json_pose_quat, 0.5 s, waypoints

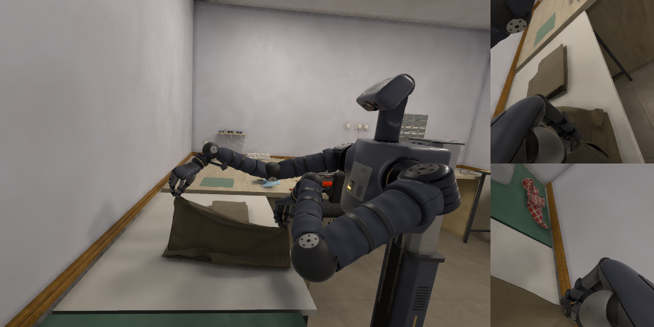R 760 -98 222, 37 3 -93, 46 86 21, 0, tips 13 44 124, 22 53 126, 1 51 127, -13 47 122, -28 49 109. L 335 -66 138, 12 5 -99, -36 93 0, 0, tips 10 -51 120, 21 -56 126, 4 -59 128, -13 -47 122, -28 -49 109. Base. Camera 516 748 532, -1 -98 -20, -100 0 6
{"right": {"position": [0.760, -0.098, 0.222], "rotation": [0.175, 0.254, 0.949, 0.065], "gripper": 0.000, "thumb": [0.013, 0.044, 0.124], "index": [0.022, 0.053, 0.126], "middle": [0.001, 0.051, 0.127], "ring": [-0.013, 0.047, 0.122], "little": [-0.028, 0.049, 0.109]}, "left": {"position": [0.335, -0.066, 0.138], "rotation": [0.066, -0.182, 0.981, 0.013], "gripper": 0.000, "thumb": [0.010, -0.051, 0.120], "index": [0.021, -0.056, 0.126], "middle": [0.004, -0.059, 0.128], "ring": [-0.013, -0.047, 0.122], "little": [-0.028, -0.049, 0.109]}, "base": [0.000, 0.000, 0.000]}

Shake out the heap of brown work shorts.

{"right": {"position": [0.763, -0.063, 0.222], "rotation": [0.176, 0.231, 0.954, 0.067], "thumb": [0.020, 0.079, 0.104], "index": [0.018, 0.028, 0.114], "middle": [0.005, 0.038, 0.119], "ring": [-0.013, 0.048, 0.122]}, "left": {"position": [0.337, -0.051, 0.138], "rotation": [0.067, -0.203, 0.977, 0.015], "thumb": [0.019, -0.072, 0.107], "index": [0.020, -0.033, 0.116], "middle": [0.005, -0.043, 0.120], "little": [-0.028, -0.050, 0.109]}, "base": [0.000, 0.000, -0.035]}
